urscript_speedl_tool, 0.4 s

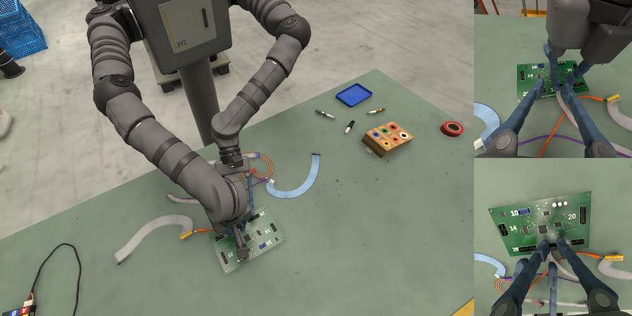R -61 662 196, 1 100 6, -88 3 -47, 16. L -42 635 235, 14 60 -79, -99 1 -16, 40. Camera 692, -7 83 56, 100 9 0

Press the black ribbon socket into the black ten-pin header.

speedl(in_tool([0.000, 0.000, 0.000, 0.00, 0.00, 0.00]), a=5) # right
rq_move(235) # right
speedl(in_tool([0.031, -0.002, 0.052, 0.00, 0.00, 0.00]), a=5) # left
rq_move(173) # left
